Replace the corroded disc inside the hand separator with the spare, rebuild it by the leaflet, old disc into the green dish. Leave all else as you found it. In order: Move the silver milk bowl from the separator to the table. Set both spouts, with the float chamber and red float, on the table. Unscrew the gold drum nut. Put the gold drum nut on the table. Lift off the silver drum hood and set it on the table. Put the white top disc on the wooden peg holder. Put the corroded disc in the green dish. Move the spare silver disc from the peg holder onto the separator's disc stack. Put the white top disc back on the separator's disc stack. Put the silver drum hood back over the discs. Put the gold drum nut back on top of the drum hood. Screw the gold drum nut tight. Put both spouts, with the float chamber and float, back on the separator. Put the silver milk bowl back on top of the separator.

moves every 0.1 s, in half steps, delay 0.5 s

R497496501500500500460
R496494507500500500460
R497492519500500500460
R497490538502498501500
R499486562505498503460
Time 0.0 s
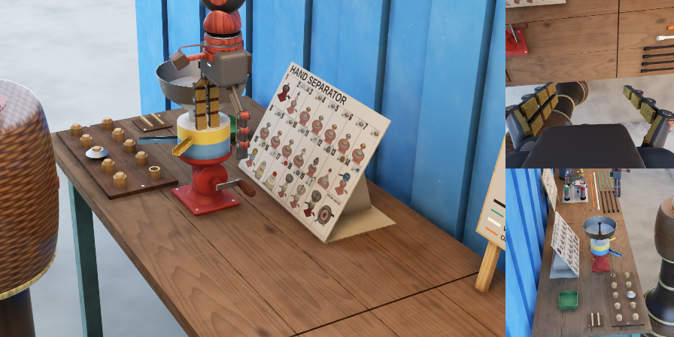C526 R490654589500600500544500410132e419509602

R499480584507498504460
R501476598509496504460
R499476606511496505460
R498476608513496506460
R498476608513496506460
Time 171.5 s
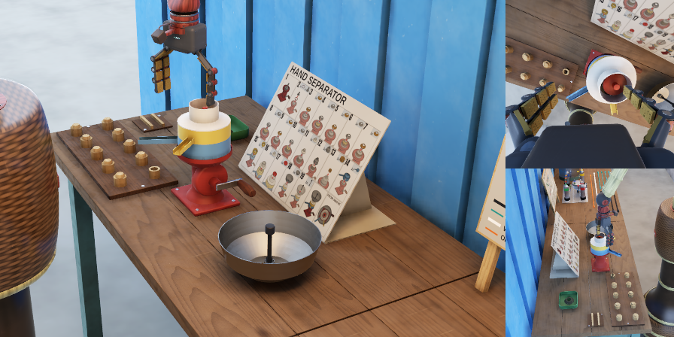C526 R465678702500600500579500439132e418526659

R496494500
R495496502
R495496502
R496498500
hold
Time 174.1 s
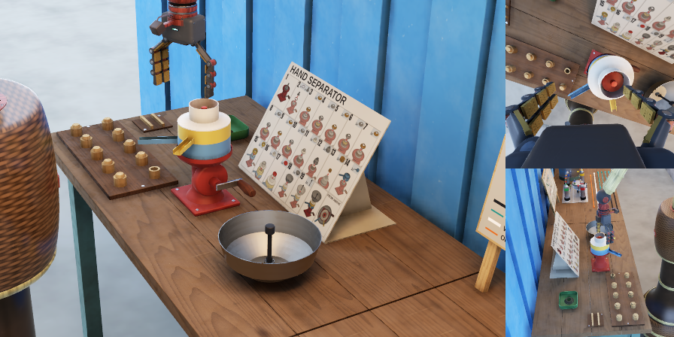C526 R465670701500600500579500439132e414519655

R543500390504522502460
R545502391504522502460
R547508391505524503460
R546518393505524503460
R545528395505526503460
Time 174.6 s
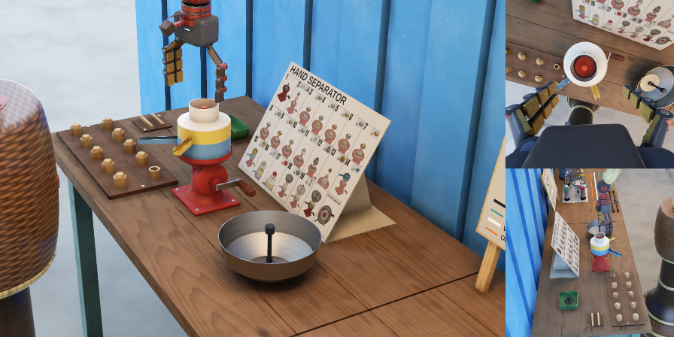C526 R475667679498600505571505430123e419517641

R543540399505526503460
R541546402507526504462
R539550403505526503500
R541550404505526503500
R541550404505524503500
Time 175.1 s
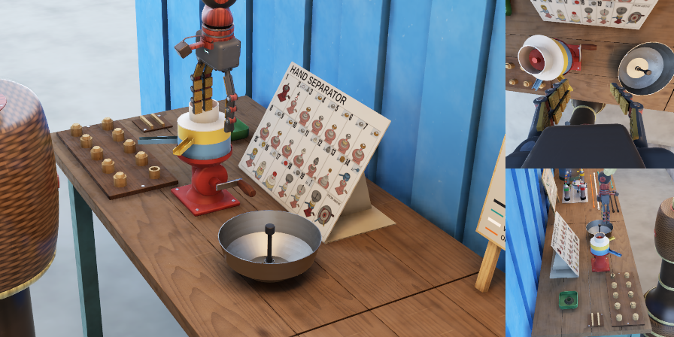C526 R487671649496599512553512416073e427520626

R541550404505524503500
R539550403505524503500
R540550406505522503500
R540550406504522502500
R538550409504524502500
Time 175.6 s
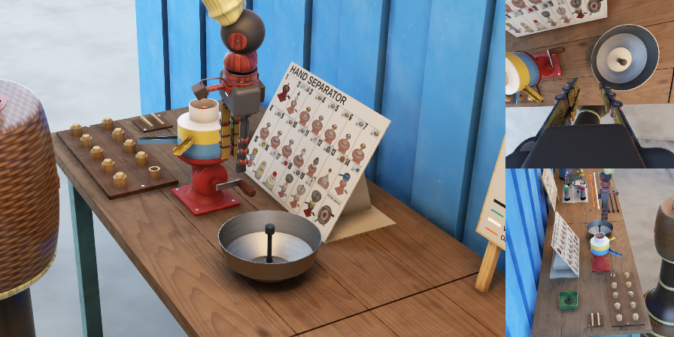C526 R499684624496598520532520407035e440531610

R535548415504518502500
R532542426503510499500
R522532451501506498500
R511522474
R503510490498502499500
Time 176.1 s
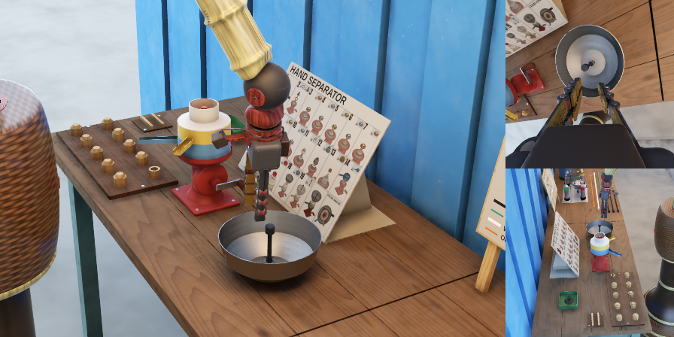C526 R509698599497596526511526404035e450546593

hold
hold
hold
R497496501
hold
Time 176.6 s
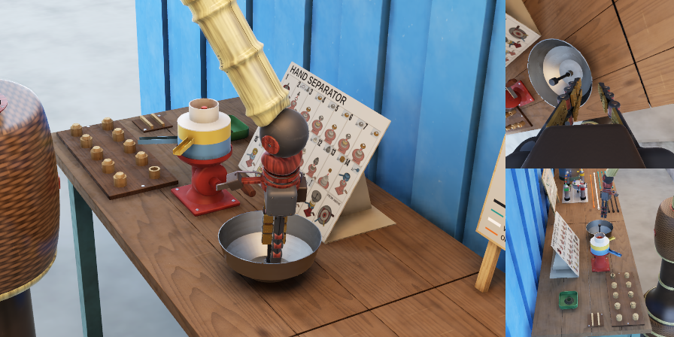C526 R515706587498596528506528404035e454556585

R496496503
R496496505
hold
hold
hold
R498506504
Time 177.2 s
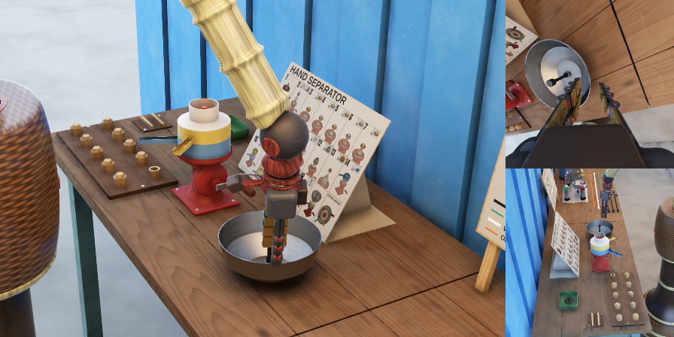C526 R514706587498596528506528404035e454556585

R497518505
R497538512
R497550516
R496552518
R497542514
R497530510
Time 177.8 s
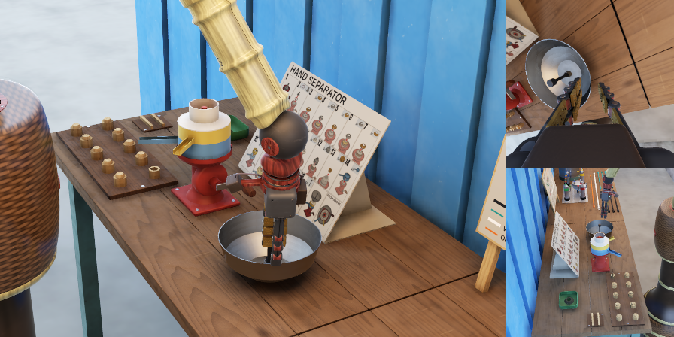C526 R514708588498596528506528404035e455558585

R496520507
R496510505
hold
hold
R497496501498500499464
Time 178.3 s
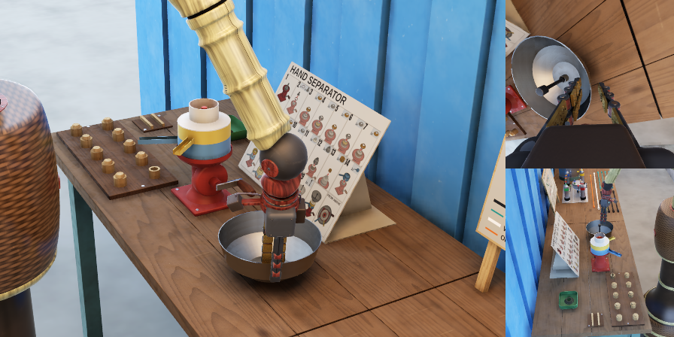C526 R514720591498596528506528404035e459567587

R497496501
hold
hold
hold
hold
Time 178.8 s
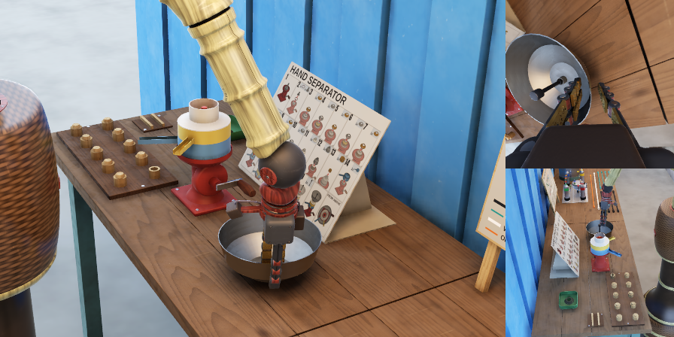C526 R514722592498596527506528404035e459568587

hold
hold
hold
hold
hold
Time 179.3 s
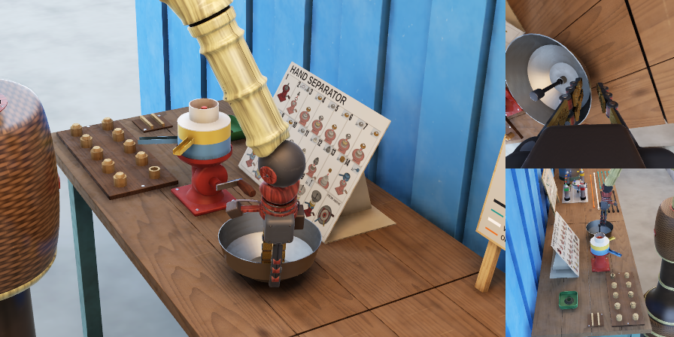C526 R514722592498596527506527404019e459568587

hold
hold
hold
R497488501
R497480501
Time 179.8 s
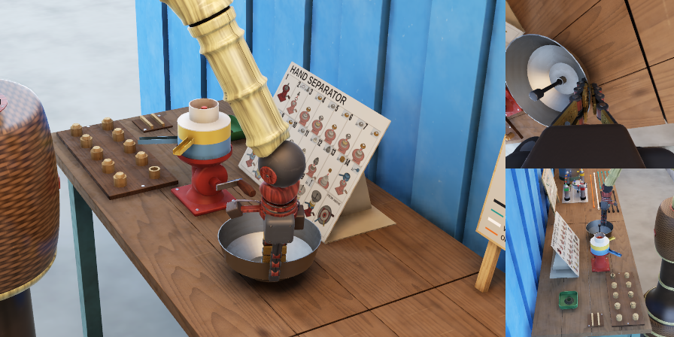C526 R514722592498596527506527404004e459568587

R497462501
R497446501
R499426506
R493416514
R489410532504496500500
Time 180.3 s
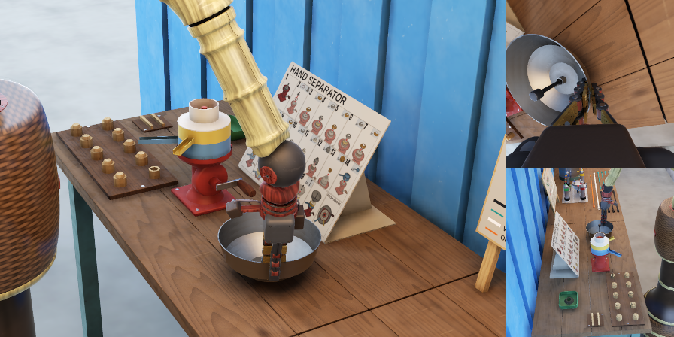C526 R514721592498596526506526404004e459567587

R482410549504492502500
R478410563502488501500
R478410567502486501500
R475410568504484502500
R476410566504484502500
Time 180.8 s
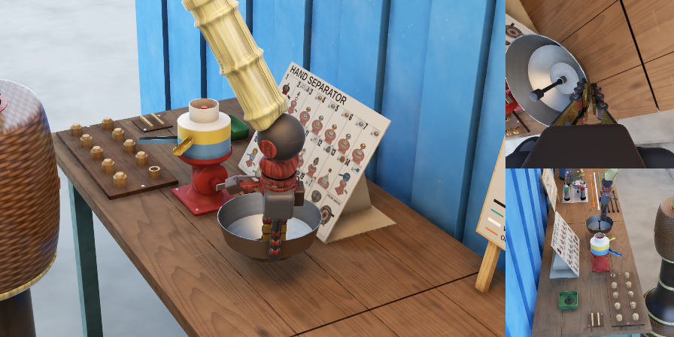C526 R513704595499596527507527404004e453552590

R476408566504484502500
R476408566502484501500
R476410571502482501500
R475416574504482502500
R474430581504482502500
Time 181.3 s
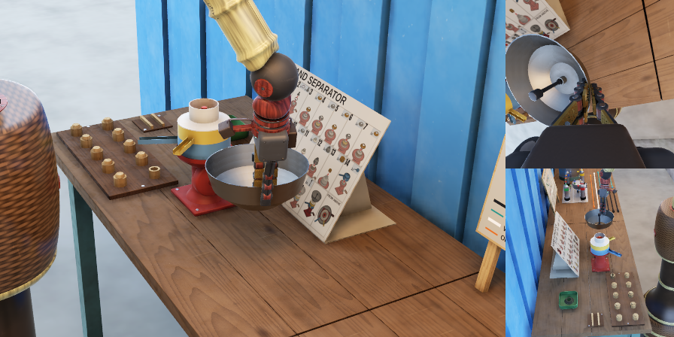C526 R508682611495596526518527405004e444535601

R471448586504482502500
R467468595502482501500
R465482603502484501500
R463492607504484502500
R464494605504486502500
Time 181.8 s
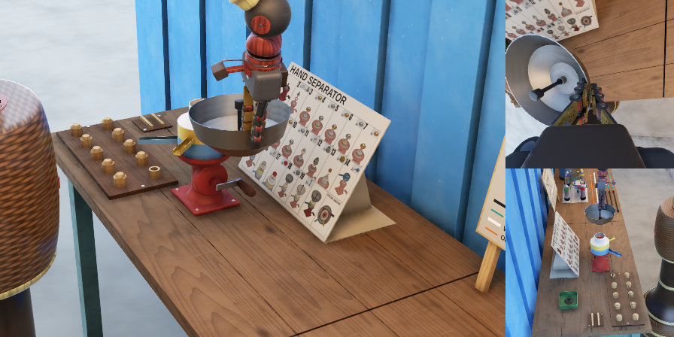C526 R503663627492596525531526409004e433521612

R466496597504486502500
R469496585504488502500
R475498568504492502500
R481500553
R488500534504498502500
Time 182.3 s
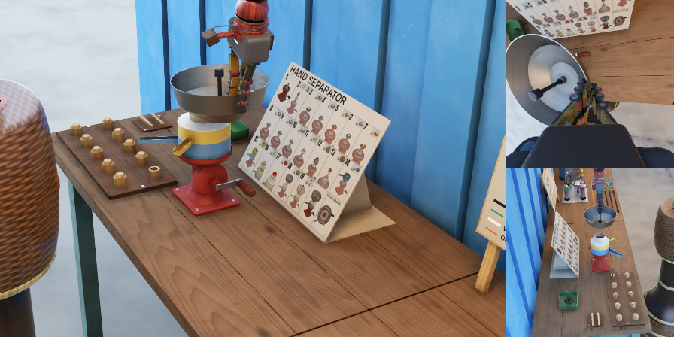C526 R495658653488597523544526414004e428518624

R492498521
hold
hold
hold
hold
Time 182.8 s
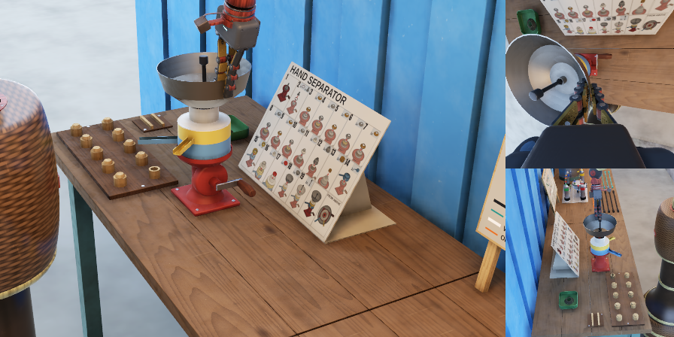C526 R488659673486596522550526418004e427519633

hold
hold
R499496497
R498496495
hold
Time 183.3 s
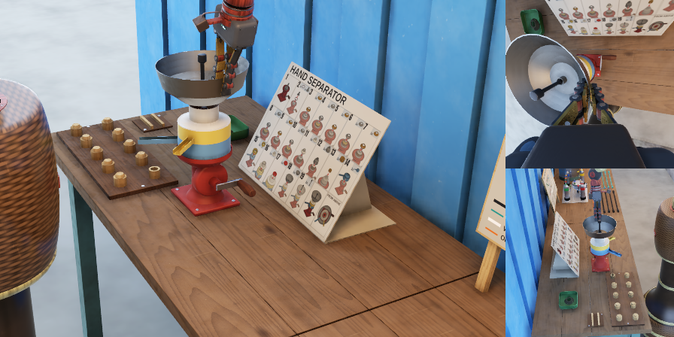C526 R488659674485596523551527418004e427519633

hold
hold
R498500499
R498504499
R498508499
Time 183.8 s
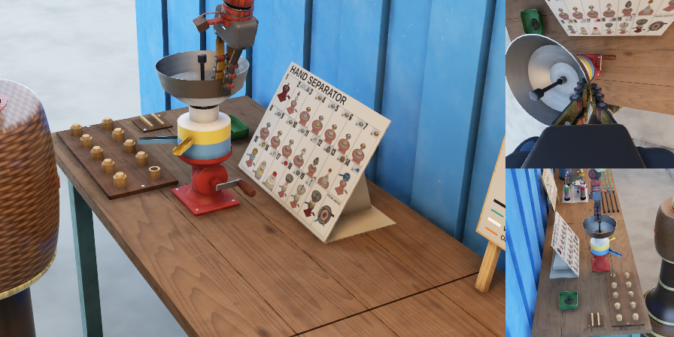C526 R488659674485596523551527418004e427519633

R499508497
R499508497
R499506497
hold
R497500496
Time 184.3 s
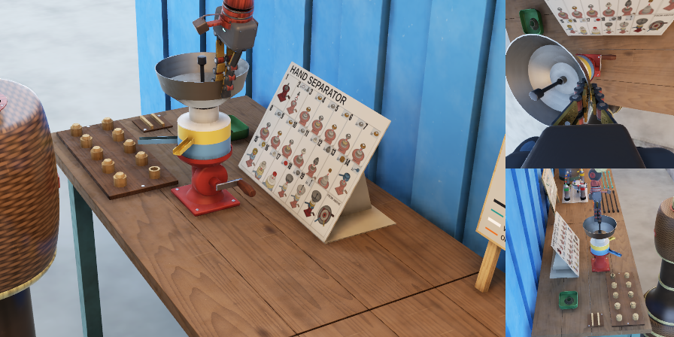C526 R488661674486596523551527418004e428520633

R496498498
hold
R496498498499498497530
hold
hold
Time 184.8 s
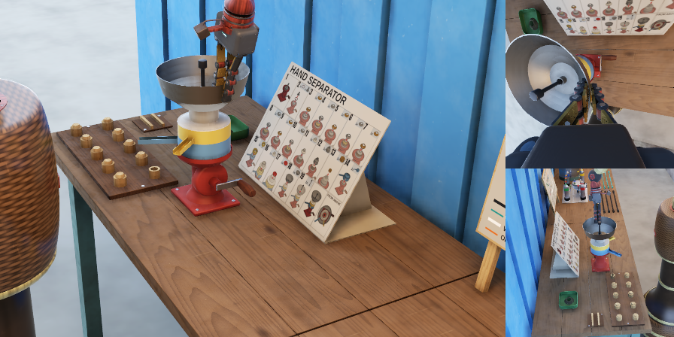C526 R488663674485596524550528418004e429521633

hold
R498498499500500500500
hold
hold
hold
R499494497
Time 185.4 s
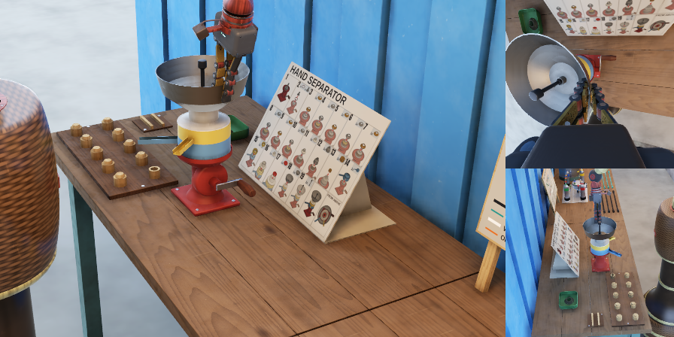C526 R488663674486596523551527419011e429521633

R501486494
R504472491
R505448485
R504426478
R490416466
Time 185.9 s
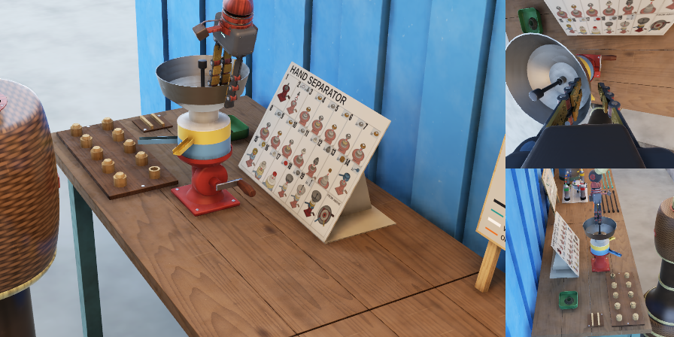C526 R488663674486596523551527418036e429521633

R471418455499500502540
R459426448499500502540
R459436451500500500540
R467454464500500500540
R477470478499500502540
